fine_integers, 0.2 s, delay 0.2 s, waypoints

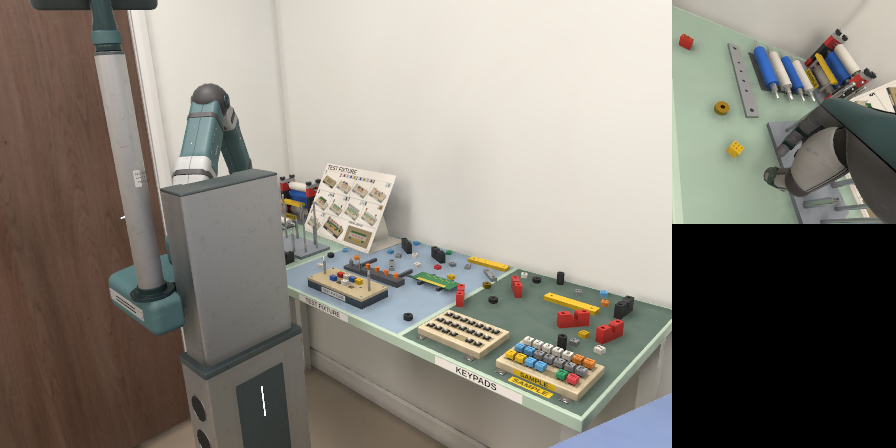R 447 -431 970, 1 2 -100, 62 -78 -1, 8, tips 15 31 124, 16 64 125, 6 43 74. Base. Camera -1047 553 1518, 70 -65 -30, -69 -72 -6
44661,-43073,96995,-29534,-10339,-298,751,1507,3092,12395,1562,6351,12508,641,4337,7407,0,0,0

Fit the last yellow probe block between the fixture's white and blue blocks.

49686,-42924,93554,-29294,-10946,-502,736,1519,3080,12398,1572,6225,12498,640,4345,7329,20,0,0
